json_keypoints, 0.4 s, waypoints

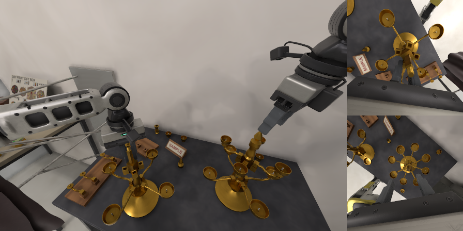R 333 -299 369, 19 7 -98, 34 -94 0, 59. L 440 64 210, -7 -2 -100, -22 97 -1, 15. Base. Head -11 33. Camera 128 -17 557, 82 -16 -54, -19 -98 0
{"right": {"points": [310.5, -306.9, 486.3, 319.7, -261.6, 368.8, 346.5, -335.7, 368.7]}, "left": {"points": [448.9, 66.7, 329.6, 436.5, 81.0, 209.8, 444.4, 46.5, 210.1]}, "base": [0.0, 0.0, 0.000], "head": [-0.193, 0.573]}

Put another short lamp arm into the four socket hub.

{"right": {"points": [310.5, -307.4, 486.7, 319.3, -261.7, 369.3, 347.2, -335.4, 369.1]}, "left": {"points": [452.3, 72.8, 343.7, 438.9, 91.6, 223.9, 448.7, 48.7, 224.2]}}
